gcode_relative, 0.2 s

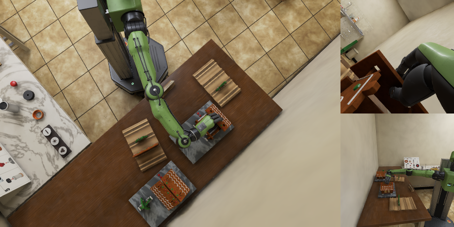R 386 -698 137, 74 9 -67, 56 48 68, 3, tips 17 42 122, 22 61 123, 4 58 121, -12 70 122. Base. Camera 115 -810 1397, 3 15 -99, 98 -21 0

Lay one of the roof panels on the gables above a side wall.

G91 G1 X-4.5 Y-2.1 Z-5.8 A0.1 B0.4 C-0.4 S0.0
